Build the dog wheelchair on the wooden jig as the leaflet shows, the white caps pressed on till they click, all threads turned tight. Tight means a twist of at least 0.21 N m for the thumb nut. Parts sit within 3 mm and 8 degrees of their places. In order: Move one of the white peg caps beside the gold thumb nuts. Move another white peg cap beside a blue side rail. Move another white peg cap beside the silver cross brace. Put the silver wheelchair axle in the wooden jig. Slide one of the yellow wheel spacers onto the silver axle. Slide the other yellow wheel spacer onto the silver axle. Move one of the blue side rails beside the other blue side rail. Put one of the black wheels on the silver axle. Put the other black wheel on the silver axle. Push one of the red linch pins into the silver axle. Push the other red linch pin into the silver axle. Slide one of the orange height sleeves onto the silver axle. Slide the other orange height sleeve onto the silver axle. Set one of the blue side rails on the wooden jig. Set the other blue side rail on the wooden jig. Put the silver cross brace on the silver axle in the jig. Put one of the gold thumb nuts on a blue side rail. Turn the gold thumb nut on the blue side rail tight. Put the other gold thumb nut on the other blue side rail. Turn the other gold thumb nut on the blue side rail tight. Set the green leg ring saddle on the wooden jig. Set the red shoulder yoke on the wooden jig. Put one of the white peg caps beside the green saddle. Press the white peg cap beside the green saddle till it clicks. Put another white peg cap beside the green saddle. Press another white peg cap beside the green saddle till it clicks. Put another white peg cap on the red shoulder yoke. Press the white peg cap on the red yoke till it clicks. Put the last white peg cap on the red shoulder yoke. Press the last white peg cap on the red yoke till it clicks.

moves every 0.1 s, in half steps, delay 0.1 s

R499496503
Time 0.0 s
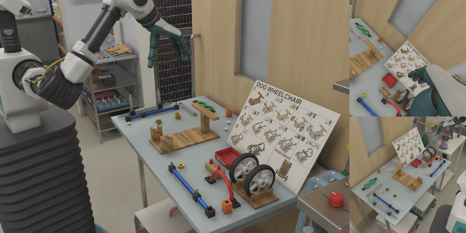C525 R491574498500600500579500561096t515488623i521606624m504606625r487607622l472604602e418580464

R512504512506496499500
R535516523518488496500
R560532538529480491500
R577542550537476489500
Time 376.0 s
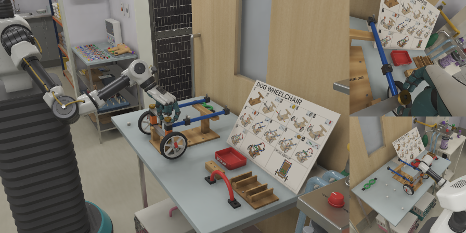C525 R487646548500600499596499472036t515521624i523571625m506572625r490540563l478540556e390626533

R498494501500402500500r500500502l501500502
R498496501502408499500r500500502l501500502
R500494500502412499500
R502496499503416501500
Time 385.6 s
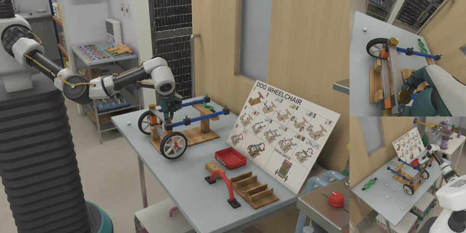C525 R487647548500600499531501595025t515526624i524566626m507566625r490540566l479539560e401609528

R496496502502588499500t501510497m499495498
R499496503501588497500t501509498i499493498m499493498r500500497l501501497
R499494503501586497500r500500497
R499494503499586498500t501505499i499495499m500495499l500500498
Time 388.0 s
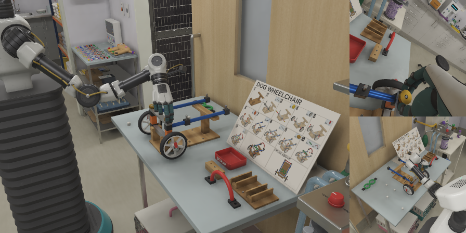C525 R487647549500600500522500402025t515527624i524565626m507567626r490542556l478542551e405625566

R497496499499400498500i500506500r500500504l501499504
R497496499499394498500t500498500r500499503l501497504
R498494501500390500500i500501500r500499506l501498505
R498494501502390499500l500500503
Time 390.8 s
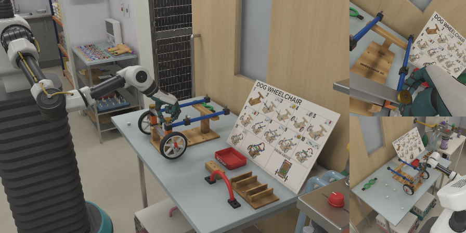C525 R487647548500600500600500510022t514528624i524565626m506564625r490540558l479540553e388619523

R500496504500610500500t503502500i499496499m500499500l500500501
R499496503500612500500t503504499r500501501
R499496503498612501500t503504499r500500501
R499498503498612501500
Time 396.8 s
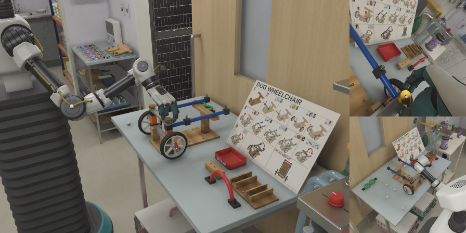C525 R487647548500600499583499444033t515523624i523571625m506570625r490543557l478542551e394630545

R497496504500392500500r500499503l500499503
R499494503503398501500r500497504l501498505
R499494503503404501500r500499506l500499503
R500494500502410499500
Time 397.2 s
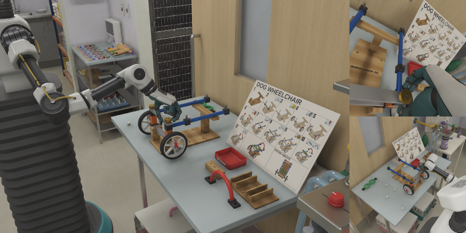C525 R486647549500600499599500515035t515522624i523572625m506572625r490541560l478540555e388617521

R500496500502414499500l500500502
R501496497500416500500r500500502
R502496499500414500500
R501496502500410500500l501500502
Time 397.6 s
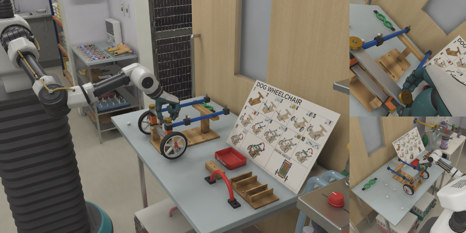C525 R486647548500600499572501569035t515522624i523572625m506572625r490540565l478539558e392609518

R499496503500412500500t500504500i500497500m500496500
R497496504500416500500
R495496504500436500500t500504500i500497500
R495496504500474500500t500504500i500497500m500496500
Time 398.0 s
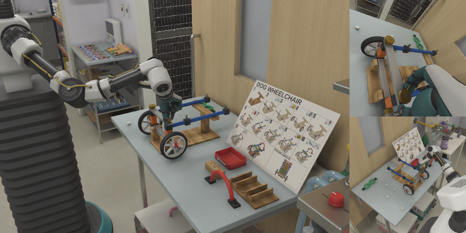C525 R487647548500600500521500598030t515525624i523570625m506569625r490540566l479539559e407607534

R496496500497518499500t500499500i500497500
R494496496497556499500i500497501m500497501
R493496499500578500500t500503499i500501500m500501500
R494496501502588499500t501509498i500499499m500498499r500500498l500500499
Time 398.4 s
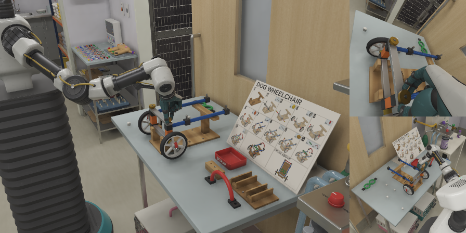C525 R487647548500600499531501595027t515525624i523567626m506566625r490540566l479539559e401609528

R496496502502590499500t501513497i500496498m500495497r500500497l500500497
R499496503501586497500t501512498
R500496504501586497500t502510498i499495499m500494498r500500497
R500496504499586498500t502506499i499497500m500496500r500500497l501501498
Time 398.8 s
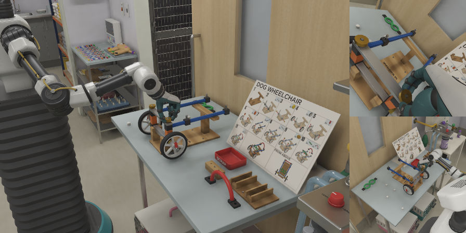C525 R487647548500600500575501566023t514529623i524567625m506567624r490540564l479540557e392609518

R498496505500592500500t502507498i499496499m500496499l501501498
R499496503500598500500t502509498r500500497l501501498
R499498503499604498500t503510497i499495499m500495498l500500498
R499496503499610498500t503511497i499494499m499494498r500501497l500500498
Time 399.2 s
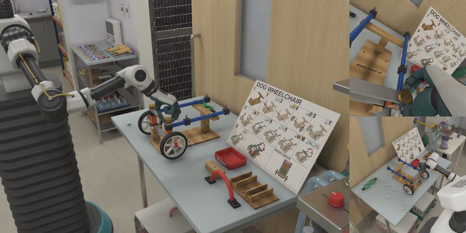C525 R486647548500600500600500509022t514529624i524567625m507566625r490540561l479540555e388617521

R499496503500612500500l500500498
R501496502500612500500m500495499r500501498l500501498
R501498502498610501500
R499496503498608501500t502512497m500497499r500501499
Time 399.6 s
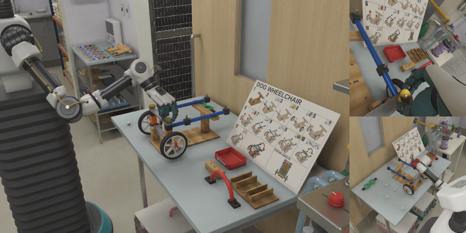C525 R487647548501600501578500438022t515529624i523566625m506564624r490541558l479541552e394630546

R499496503499602503500
R499496503499590503500
R498496501498556501500r499501499l500500499
R498496501498524501500
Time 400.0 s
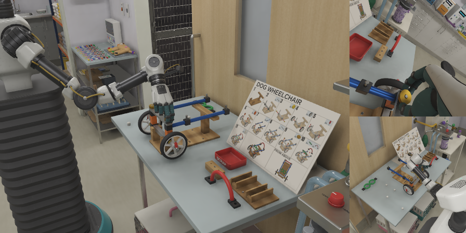C525 R487647549501600501521500402022t514528624i523565625m506565625r490542557l478541552e405626566

hold
hold
R498496501500488500500t504510498i499497499m500497499r500501500
R498496501500472500500t501503500i500499500m500499500r500501500
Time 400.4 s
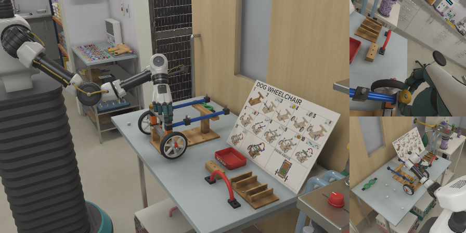C525 R487647549501600500510500401022t513528624i523565625m506565625r490542556l478541551e407624568

R497496499500444500500t500499500i500501500m500501500r500499500
R497496499501418502500t499497500i500503500m500504500r500499500
R497498499498396501500t499496500i500505500m500505500
R496496502498386501500i500504500
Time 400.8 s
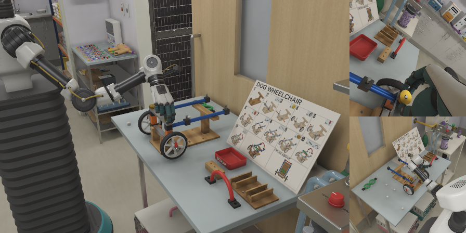C525 R487647548500600500551500414027t514525624i523568625m506567625r490542556l478541551e398630555

R496496502500378500500t499498499i500502500
R496496502500378500500
R496496502500380500500t501499500m500501500r500498502l501499503
R495496504501384502500i500501500m500502500r500499506l500499503
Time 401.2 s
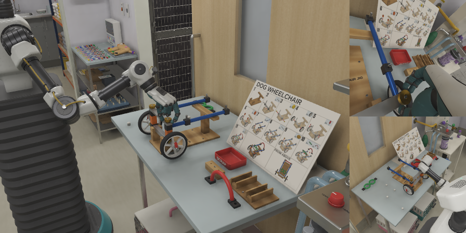C525 R487647548500600499598500480033t513523623i523571625m506570625r490542556l478541551e389623527

R498494505503394501500t502499501r500499506l501498506
R499494503502406499500
R501494502502412499500r500500502
R502496499502412499500r500500502l500500502
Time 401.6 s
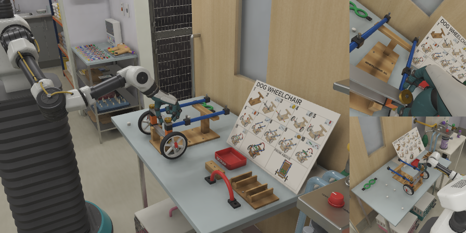C525 R486647549500600499591501542035t515522624i523572625m506572625r490540562l479539556e388612517

R502496499502414499500r500500502l500500502
R500496500500414500500r500500502
R499496503500410500500r500500502l500500502
R498496505500418500500
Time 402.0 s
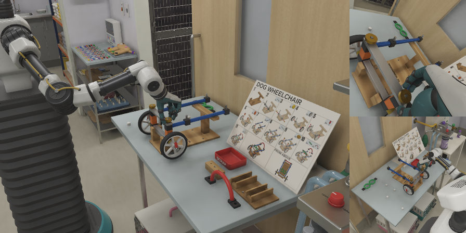C525 R487647548500600499552500586035t515522624i523572625m506572625r490540565l478539558e398609524

R496496506500448500500
hold
Rl501500500
hold
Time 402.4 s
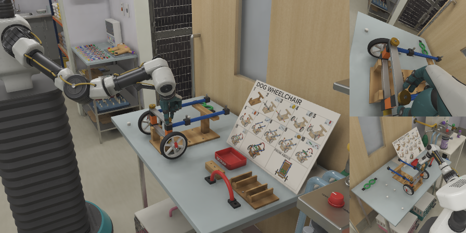C525 R487647549500600500515500599035t515522624i523572625m506572625r490540566l478539560e408607535

hold
R496496502
Rt500505500i500496500m500496500
R496494502
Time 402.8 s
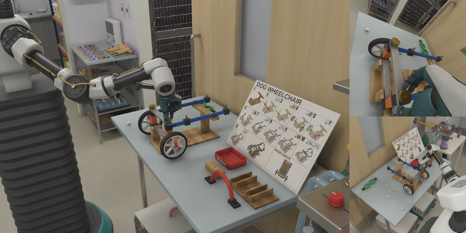C525 R487647548500600500516500599035t515522624i523572625m506572625r490540566l479539560e408607536

Rt500505500m501496500
R496492502t500505500i500496500m501496500
R496494502500508500500t500500499i500496500m500496500
R496496502500532500500t500500499i500496500m500496500
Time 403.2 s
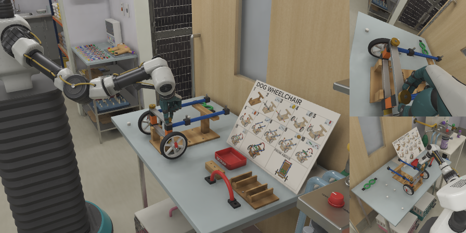C525 R487647548500600500516500599026t515526625i523567625m507567625r490540566l479539560e408607535

R496496500500556500500t500503499i501500500m499500500
R495494498500568500500t502518496i499495498m500495498r500500499l500500498
R496494500500570500500t503530490i498488496m499488495r500500497
R496496502501570497500t505535485i497482493m499483492l501500497
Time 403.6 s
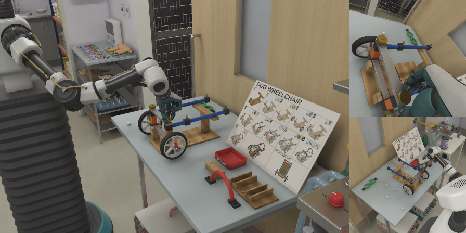C525 R487647548499600499551501586022t514529624i524566625m506566625r490540565l479539559e397609523

R498496505501562497500t505528489i498484495m499485494r500500497
R498494505502538499500t506523492i498486496m500489495r500500497l501501497
Rm501488495
Rt508528489i497485495m500487494r500500497l500500498
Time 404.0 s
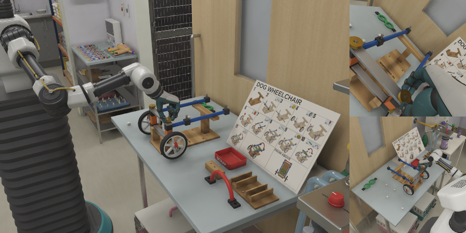C525 R487647548500600500578500563020t512530624i524565625m506564625r490540562l479540556e391609517

Rt509532487i497483494m500485493r500500497l500500498
Rt509534486i497482494m499484493l500500498
R499496503500514500500t509534485r500501497l500501498
R499496503500534500500i496482493l500501498
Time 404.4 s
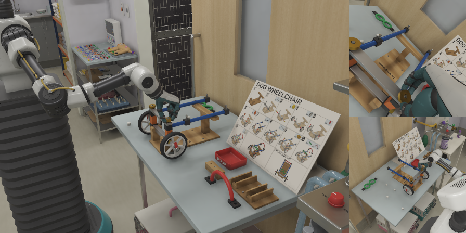C525 R487647548500600500578500563019t512530624i525564625m506564625r490540559l479540553e391609517

R498496501499548498500t510534485
R498496501499552498500
R499496503500540500500r500501499l500501499
hold
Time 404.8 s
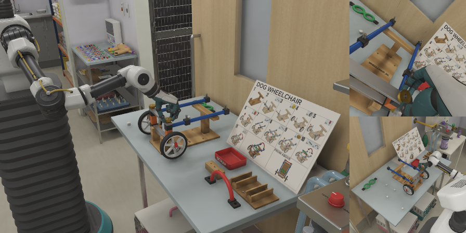C525 R487647548500600500593500536019t513530624i524564625m506564625r490541557l478541551e388612517

hold
Rt510534485r499502499
hold
R499496503500506500500
R498496501500526500500
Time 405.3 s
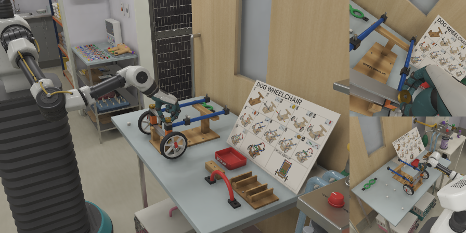C525 R487647548500600500595500531019t513530624i524564625m506563625r490543556l478542551e388613517

R498496501500544500500
R499496503500552500500
R499496503499546498500t511534485
R499496503497528499500
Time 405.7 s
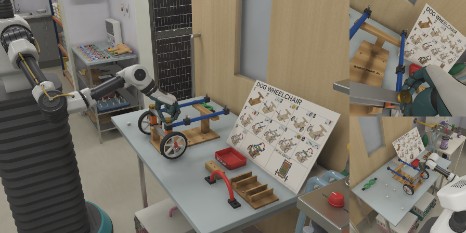C525 R487647548500600501600500508019t512530624i524564625m506563625r490543555l478542551e388617521

R498496501498512501500
Rt513534485i497482493
hold
hold
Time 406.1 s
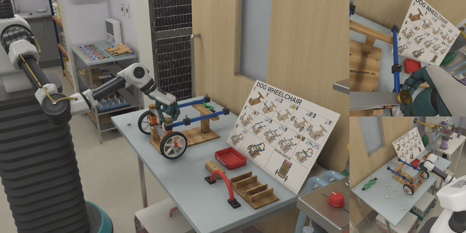C525 R487647548500600500600500495019t512530624i524564625m506564625r490543555l478542551e388621525

R499496503500516500500
R499496503500536500500t514534485i497481493
R499496503500550500500
R499496503499554498500
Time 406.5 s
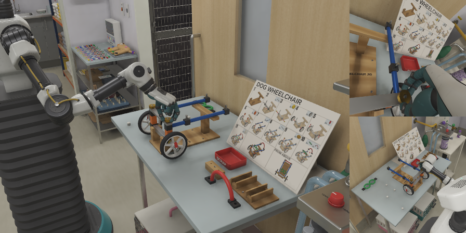C525 R487647548500600500598500481019t512530624i525564625m506563625r490543555l478542551e389623528

R499496503499540498500
Rt515535484
R499496503
hold
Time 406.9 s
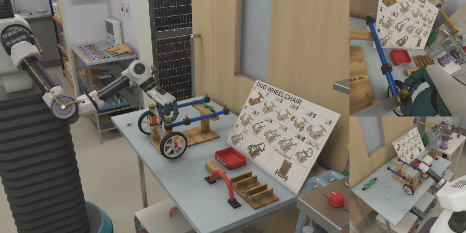C525 R486647548501600500592500460019t512530624i525564625m506563625r490543555l478542551e391628537

hold
R499496503500522500500
R499496503500538500500t517535484i495481492
R501496506500532500500
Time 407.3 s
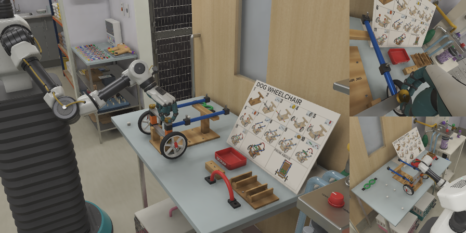C525 R486647548500600500588500453018t512530624i525564625m506561624r490543555l478542551e391628538

Ri495479491m500490494
hold
Rt517535483i498478492m500492496
Rt514535483i499479492m500496499
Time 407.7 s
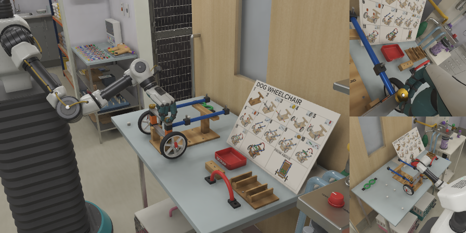C525 R486647547500600500583500444015t515530624i521565625m506556621r490543555l478542551e393630543

Rt507518494i499489497m500499500
Rt499500500i499500500m500501500
Rt499497500i499502500m500503500
Rt500496500i500504500m500505500
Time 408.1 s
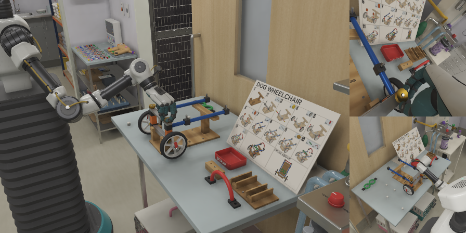C525 R486647547500600499583500444018t514529624i521566625m505557621r490543555l478542551e393630543

Rt502492500i500508500m500510502r500499502l500499501
Rt503493500i501507500m501513503r501496503l501497503
Rt502494500i502502500m501513503r500499505l500499504
Rt500499500m501509502r500499504l501499503
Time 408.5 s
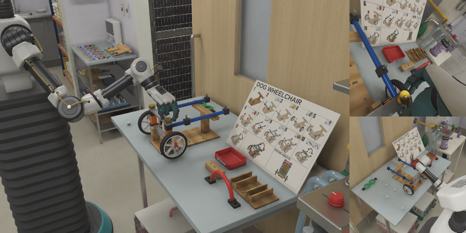C525 R487646549500600500583500444036t515521624i522574625m506569624r490541558l478540553e394630544

R497498499500488500500m500502501r500500507l501500506
R497500499500468500500t500502500m500498500r500499505
R498500501500444500500r500500504
R496498502500424500500t500501500m500499500r500500502
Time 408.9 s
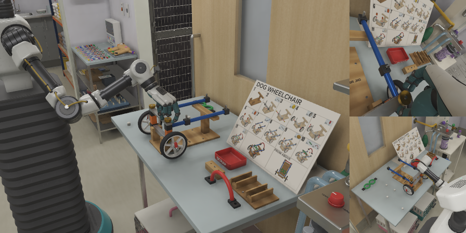C525 R487647549500600500590500457037t515521624i523572625m506573625r490540565l479539559e392629541

R496494502500430500500
R496494502502460499500
hold
hold
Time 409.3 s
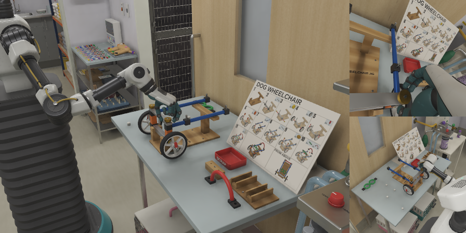C525 R487647548500600500600500493036t515522624i523572625m506572625r490540566l479540559e389622526

hold
hold
hold
hold
R500496500
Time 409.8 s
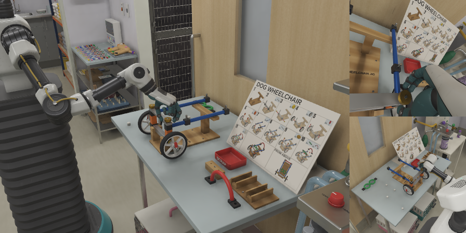C525 R487647549500600501600500493036t515522624i523572625m506572625r490540566l479540559e388621525

hold
hold
hold
R495496504t500504500i500495500m500495500
hold
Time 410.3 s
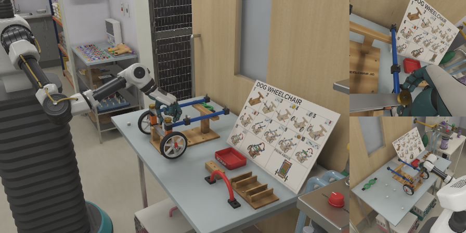C525 R487647548500600501600500493036t515522624i523572625m506572625r490540566l479540559e388621525

R495496504t500504500
R496496502498504501500t500504500i500495500m500495500
R496498502498528501500m500495500
R499498503500552500500t500503500i500501500m500498500
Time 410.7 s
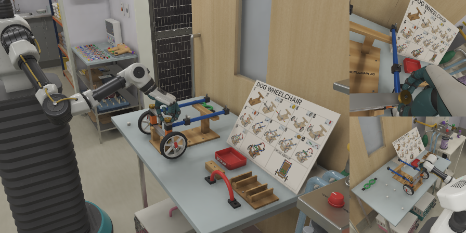C525 R486647549500600500600500492026t515526624i524567625m506567625r490540566l479540559e388622526

R499498503499566498500t500506499i499496499m500497499
R497496504499566498500t503522493i498489497m500490496r500500497l500500498
R497496504500544500500t506536485i498481494m499484492
R499496503t508539481i498480492m499481490r500500497l500500497
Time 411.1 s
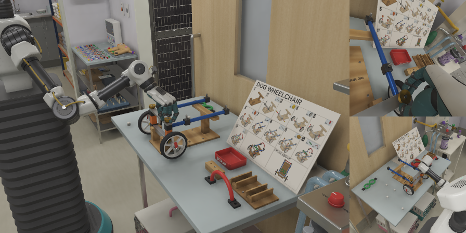C525 R486647549501600500587500450022t512529624i523565625m507565625r490540565l479540558e392630542

R498496501498504501500t510539481i497479492m499479490r500500497
Rr500500497l501501498
Rt513538482r500500497l501501498
Rt514538482r500500497l501501498
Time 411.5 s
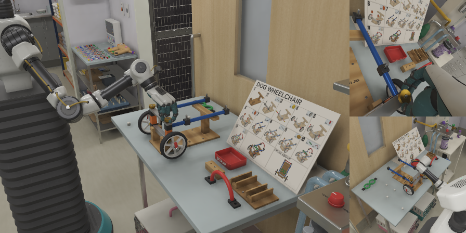C525 R486647549500600500585500447019t509530623i525564625m507565625r490540562l479540556e393630543

hold
R499494503500504500500t515538481r500501497l500500498
R499496503500520500500
R499496503500536500500t516539481m497479490l500500498
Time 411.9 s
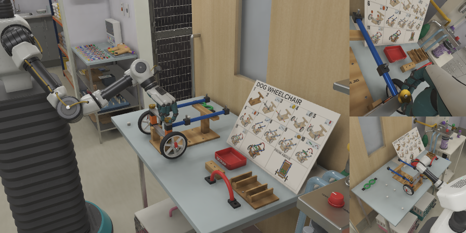C525 R486647549500600500585500447019t509530623i524564625m508565625r490540559l479541553e393630543

R499494503500530500500
Rt518539481i496480492r499501499l500501499
Rt519538480i495478491m502485493
hold
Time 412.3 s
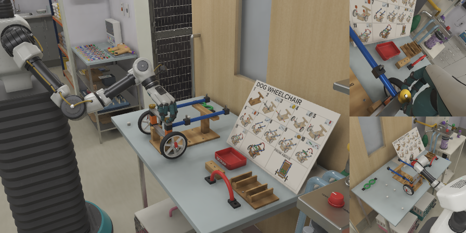C525 R486647549500600500575500434016t508531623i525564625m502560623r490541557l479541552e395631549

Ri495477491m503487494r500501499
R502496504500514500500
R502496504500532500500t520539480i495476490m501486493r500501499
R503496505500536500500
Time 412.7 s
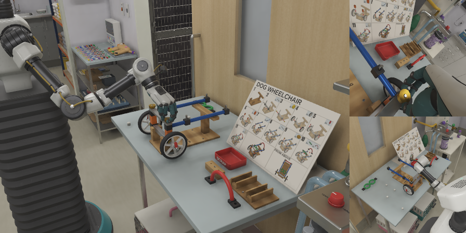C525 R486647548500600500573500432016t509531623i526565625m505560624r490542556l478542551e395631550

hold
R506494508501508497500m500489495
hold
hold
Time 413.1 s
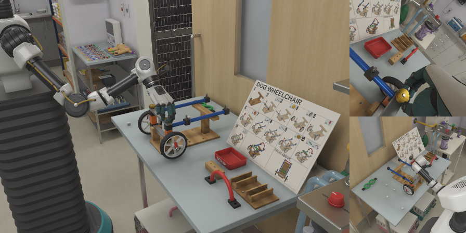C525 R485647548500600500562500422014t510532623i523565625m505558623r490543556l478542551e397631554

R504498505t515529488i497480493m500493497
R501496502500500500500t506510497i499493498m500500499
R501480502t500498500i500501500m500505502
R503460501t500495500i500503500m500508502
